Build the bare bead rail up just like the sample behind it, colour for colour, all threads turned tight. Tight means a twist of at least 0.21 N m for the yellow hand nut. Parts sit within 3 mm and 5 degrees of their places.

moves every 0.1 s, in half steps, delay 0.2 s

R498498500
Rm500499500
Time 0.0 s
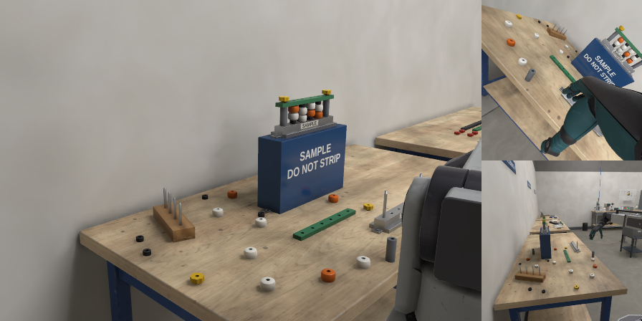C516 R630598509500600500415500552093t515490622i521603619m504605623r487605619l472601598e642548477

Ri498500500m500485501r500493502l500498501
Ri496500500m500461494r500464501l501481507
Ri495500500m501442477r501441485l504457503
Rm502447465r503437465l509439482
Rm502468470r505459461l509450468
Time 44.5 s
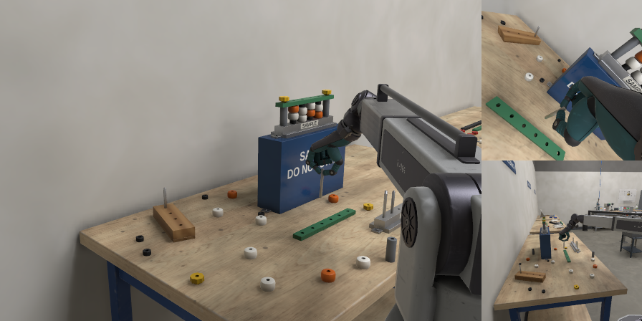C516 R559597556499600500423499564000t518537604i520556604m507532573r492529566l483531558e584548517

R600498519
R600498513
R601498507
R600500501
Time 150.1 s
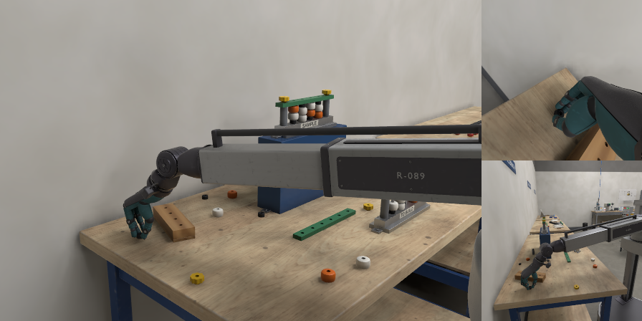C516 R438626527500600500413500549012t515534622i521560622m504562623r488556619l472558608e485572503

R584440514m500497499
R591446515t500505499
R593450516t501506498
R597458518t501508498i500497499m500495498r500499500l500499500
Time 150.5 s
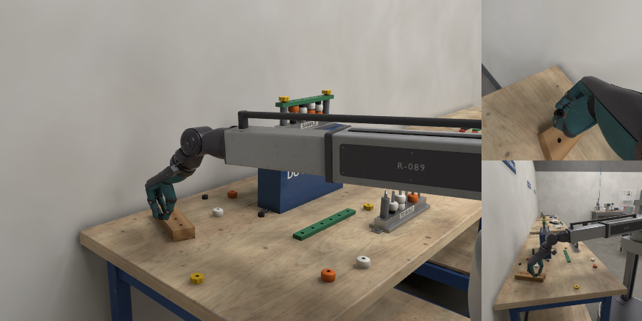C516 R454612529500600500413500549014t515532622i521560622m504562623r488556619l472558608e499562504

R602464519
R604472520i500496499
R602478523t500511497i499494499m500494498
R602486523t500512496
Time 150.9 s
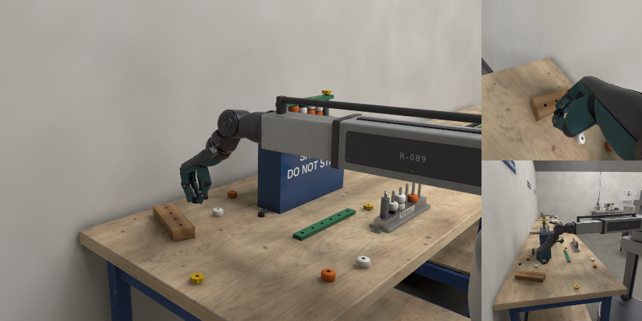C516 R477603533500600500413500549013t515533622i521560622m504561623r488556619l472557608e519553506

R604492522i499494498
R607496524t500511497i500494499m501495499
R605498524t500508497i500496499
R603498525t501509497m501494498
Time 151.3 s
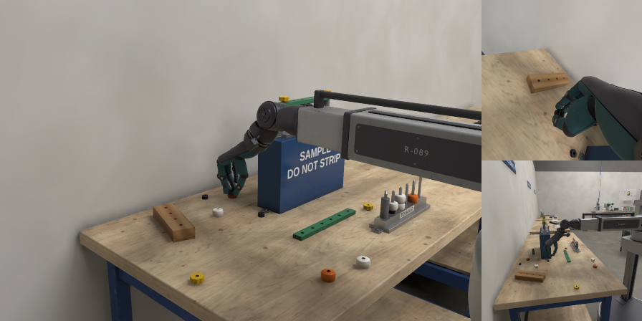C516 R497600537499600500413499549012t515534622i521560622m503561623r488555619l472557608e540550508

R605500524t500507498m500495498
R605498524t500506498i500498499m500496498
R605496524t500504499i500499500
R604496522t500504499m500497499
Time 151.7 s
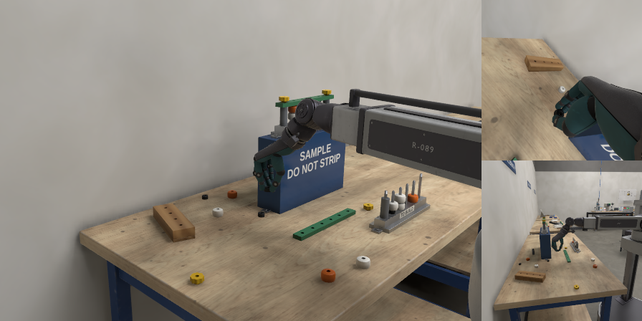C516 R520600542499600500413499549012t515533622i521560622m504562624r488555619l472557608e561550511

R602494523t500503499i499500500
R604492522m500498499
R604492522t500503499
R602490523
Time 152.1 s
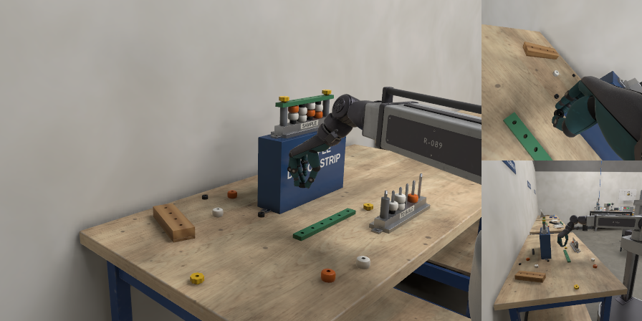C516 R547598548499600500413499549014t515532622i521560622m504561623r488555619l472557608e580549514

R603490525t500505499m501497499
R605490524t501506499i500498500m501496499
R604490522t501506498
R602492523
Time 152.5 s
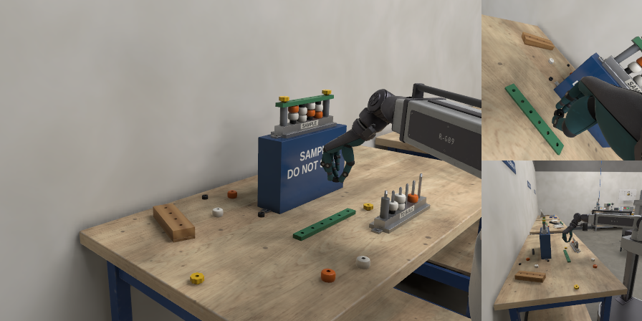C516 R570596553499600500413499549014t515532622i521560622m504562623r488555619l472557608e599547517

R603492525t500505499m500497499
R605492524t499504499i500499500
R600494523
R596500522499502496500
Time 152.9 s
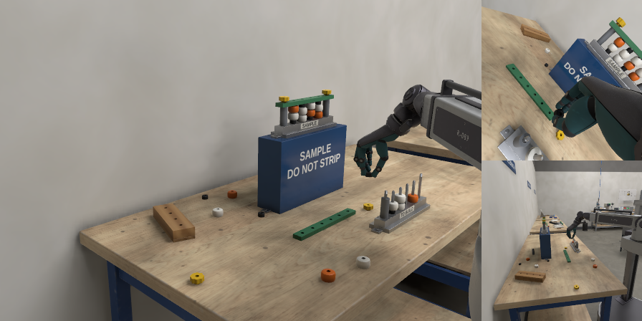C516 R594594558499600500413499549014t515532622i521560622m504561623r488555619l472557608e618546522

R585506520t500503499
R558510513m500498499
R530512506
R511508504
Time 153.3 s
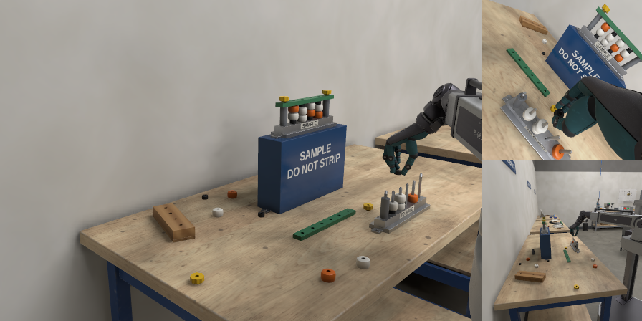C516 R614594562500600500413500549014t515532623i521560622m504561623r488555619l472557608e635545526

hold
R498500500500500500500t500504499m500497499
hold
R496502499
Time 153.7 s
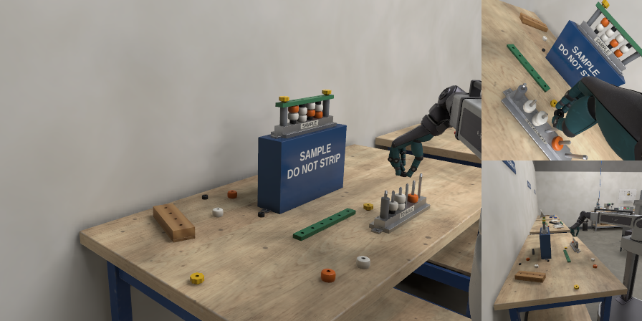C516 R617596563500600500413500549014t515532623i521560622m504562623r488555619l472557608e639547527

R492516489
R488530480
R491530483
R495522495
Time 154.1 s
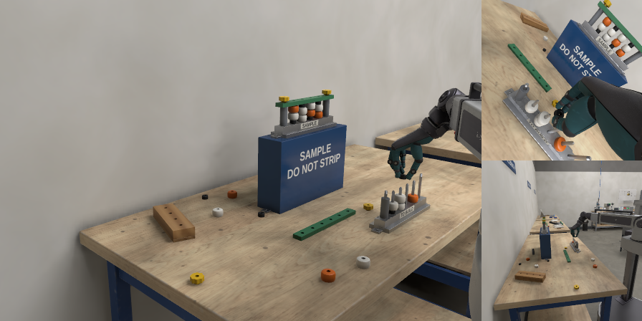C516 R616598561500600500413500550014t515532623i521560622m504561623r488555619l472557608e639548527

R495516505
R493514507
R497510505
R500506500
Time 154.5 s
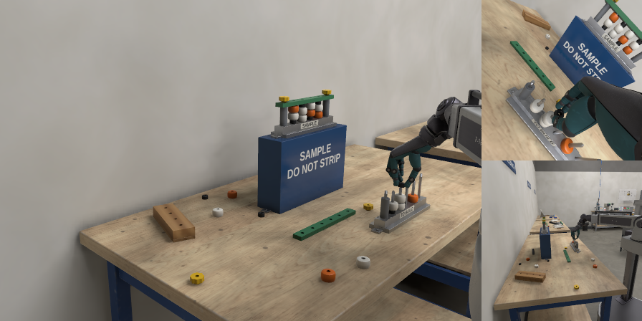C516 R615603561500600500413500549014t515532623i521560622m504561623r488555619l472557608e638552525

hold
R498500498
hold
hold
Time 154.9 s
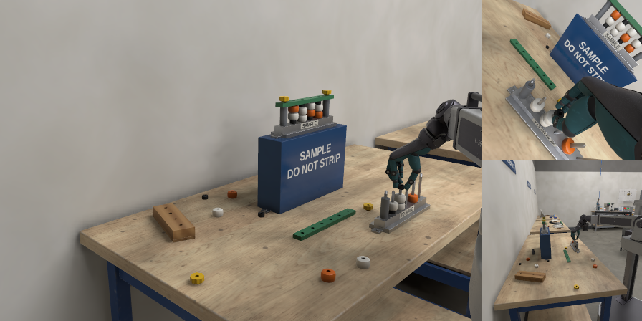C516 R615605561500600500413500550014t515532623i521560622m504561623r488555619l472557608e638554525

hold
R498500500
R496500501
R496500499
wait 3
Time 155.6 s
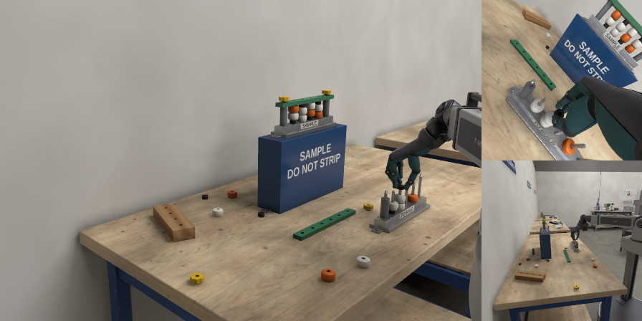C516 R615605561500600500413500549014t515532623i521560622m504561623r488555619l472557608e637554525

R498504500
R498510500
R498514500
R498514500t500503499m500498499
R498512500t500501500i500499500m500499500
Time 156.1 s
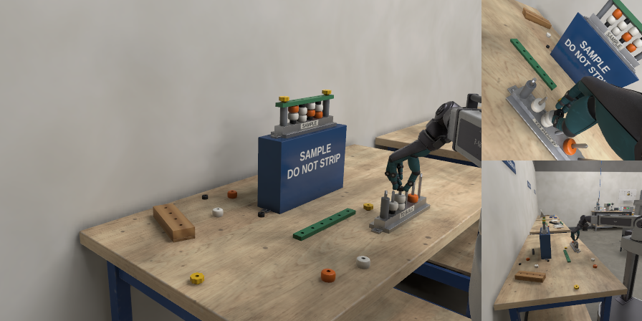C516 R615606561500600500413500549014t515532623i521560622m504561623r488555619l472557608e637555525

R498510500t500499500i500501500m500501500
R498506500r500501500l500501500
Rt500499500i500502500m500501500r500502500l500502500
Rt500499500m500501500
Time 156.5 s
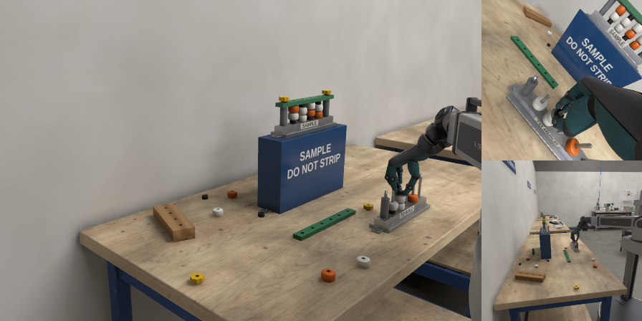C516 R615609561500600500413500549015t515531623i521561622m504562623r488555619l472557608e637557525

Rt500497500i500503501m500503500r500504500l500504500
Rt500494500i500506501m500506500r500507500l501506500
Rt500495499i500507500r500512500l499511500
Ri500505500l500509500
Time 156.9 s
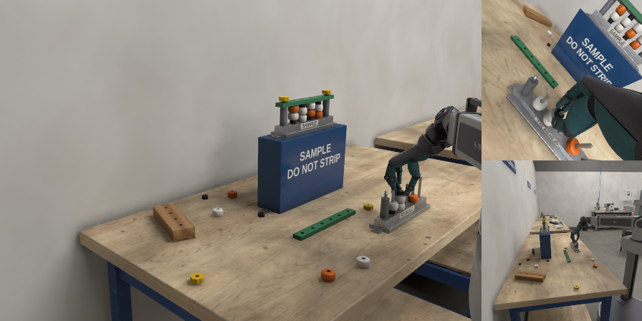C516 R615609561500600500413500549020t515529623i521563623m504564623r488558619l472560608e637557525

Rl500507500
Rt501500500
R498496498t500501500
R498486498
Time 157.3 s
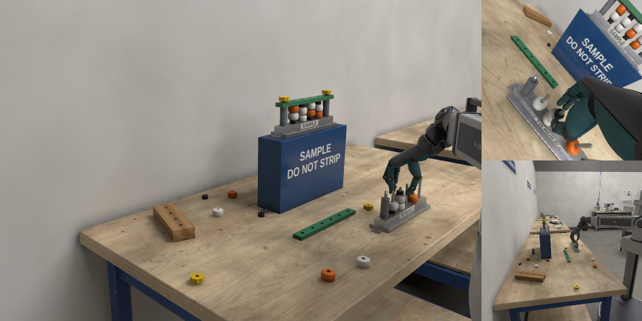C516 R615609561500600500413500549029t515525622i521569623m504569623r488569619l472571608e637557525

R493472497t500499500i500502500m500502499r500502500l500502500
R484454491t500495500i500505500m500506499r500505500l500505499
R469442480t500492500i500508500m500508500r500508500l500508499
R447440468500498500500i500506500
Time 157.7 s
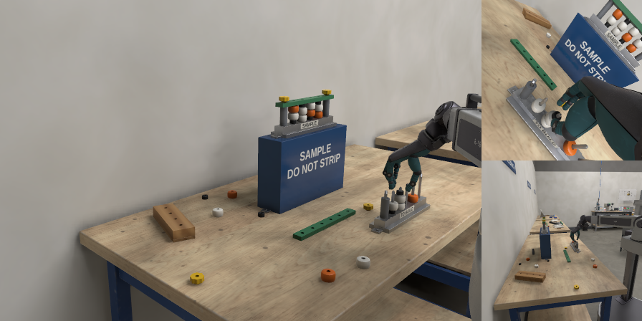C516 R614604560500600500413500549029t515526622i521570623m504570623r488570619l472572608e637555525

R425448462500496500500
R411462462
R404478468
R400494477
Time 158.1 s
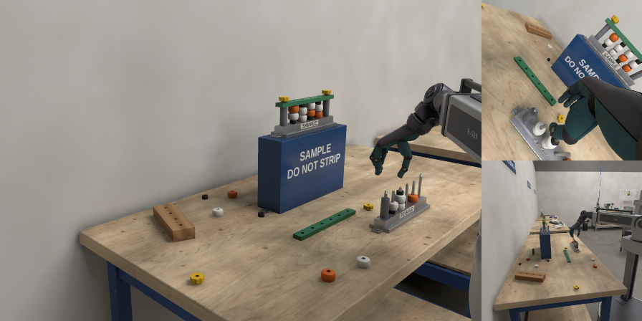C516 R601592553500600500412500548044t515518622i521577623m504577623r488578619l472579607e628545519

R397508484
R398518489
R397524494
R398526498
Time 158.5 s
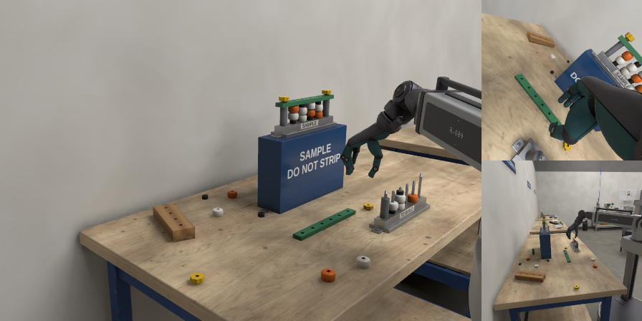C516 R580592548501600500412501548044t515518622i521577623m504577623r488578619l472579607e611543513

R398528500500502502500
R398528502500504502500
R396528502500504502500
R396528502500504502500
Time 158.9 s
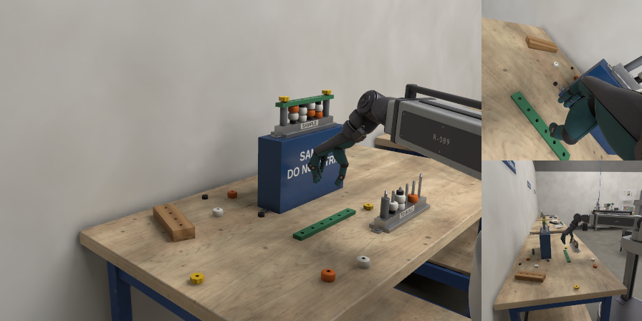C516 R558597547501600500413501549044t515518622i521577623m504577623r488578619l472579607e593547513

R397524506500506502500
R396522510500506502500
R397522514502506500500
R398520520502508500500
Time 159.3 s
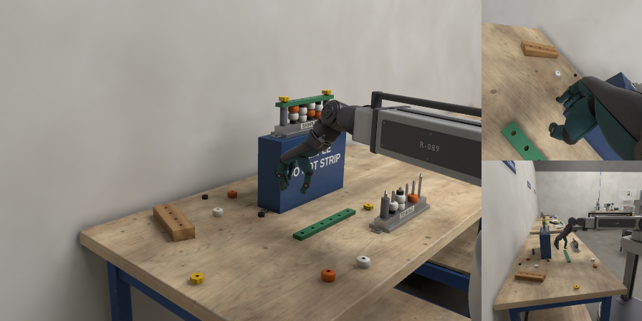C516 R535603548500600499415501552044t515518622i521577623m504577623r488578619l472579607e574552514

R399520528500508502500
R403522537500508502500
R407522543500508502500
R408522549500508502500
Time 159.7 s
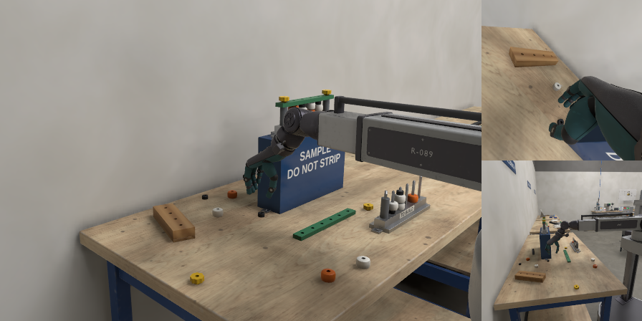C516 R513607552501600500418501557044t515518622i521577623m504577623r488578619l472579607e554555518

R412524552500508500500
R422528550502506500500
R437530543502506502500
R461526528
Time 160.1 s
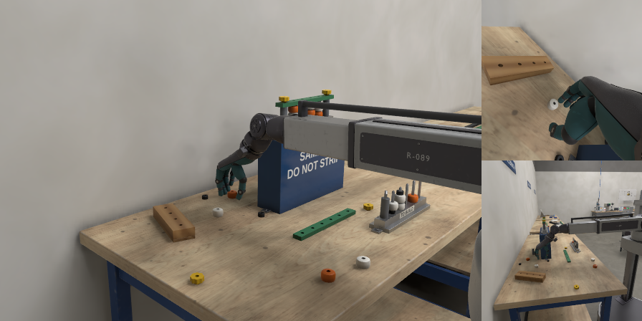C516 R496611561501600499421501561044t515518622i521577623m504577623r488578619l472579607e535559528

R481520516
R493510507500502500500
hold
hold
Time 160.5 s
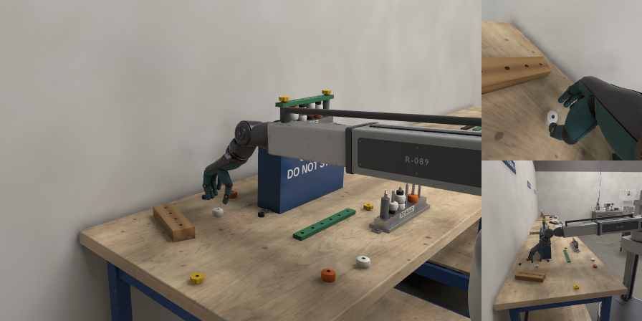C516 R486617567500600500422500563044t515518622i521577623m504577623r488578619l472579607e526564533

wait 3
R500500502
hold
hold
R500508500
